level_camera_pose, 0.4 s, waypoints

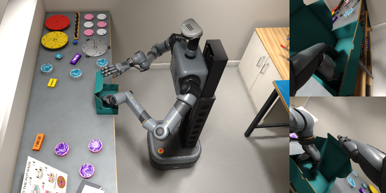R -131 1364 1216, -50 83 -26, -74 -56 -38, 28, tips 59 103 74, 33 142 96, 6 153 101, -22 144 97. L -163 1528 1113, -4 100 2, 72 4 -69, 59, tips 17 -9 124, 27 -84 124, 6 -84 124, -16 -85 121. Base. Camera 2408, 4 79 62, 100 -5 0
R467841554450583474426444462028t500500500i500500500m500500500r500500500 L459882528496600502572504431059t500500500i500500500m500500500r500500500 B500500500

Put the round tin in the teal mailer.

Rt499500500r500500501 L456882534485599504590515458059
